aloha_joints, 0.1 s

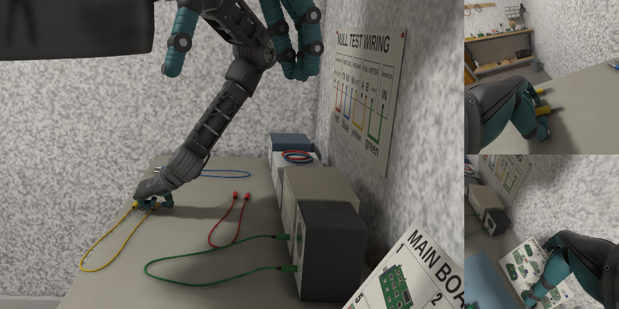R joints 50 40 -37 138 63 -97 18, 390 -96 464, 8 -10 -99, 60 80 -3, 96, tips 15 -12 123, 21 106 124, 4 106 125, -13 107 122. L joints 11 67 -111 110 49 -50 -82, -157 368 7, -20 38 -90, 89 45 -1, 18, tips 17 -23 107, 17 -68 108, 7 -43 74, -10 -40 66. Torso joints 688. Base. Camera 587 -414 495, -51 81 -30, 84 54 2
[0.184, 1.175, -1.944, 1.922, 0.852, -0.869, -1.431, 0.18, 0.017, -0.023, 0.107, 0.017, -0.068, 0.108, 0.007, -0.043, 0.074, -0.010, -0.040, 0.066, 0.869, 0.701, -0.651, 2.408, 1.108, -1.700, 0.306, 1.00, 0.015, -0.012, 0.123, 0.021, 0.106, 0.124, 0.004, 0.106, 0.125, -0.013, 0.107, 0.122, 0.688, 0.000, 0.000, 0.000]

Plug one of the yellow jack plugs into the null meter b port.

[0.184, 1.175, -1.944, 1.922, 0.852, -0.870, -1.431, 0.15, 0.017, -0.026, 0.106, 0.018, -0.064, 0.107, 0.007, -0.043, 0.073, -0.010, -0.040, 0.065, 0.869, 0.700, -0.651, 2.408, 1.108, -1.700, 0.306, 1.00, 0.015, -0.012, 0.123, 0.021, 0.106, 0.124, 0.004, 0.106, 0.125, -0.013, 0.107, 0.122, 0.688, 0.000, 0.000, 0.000]
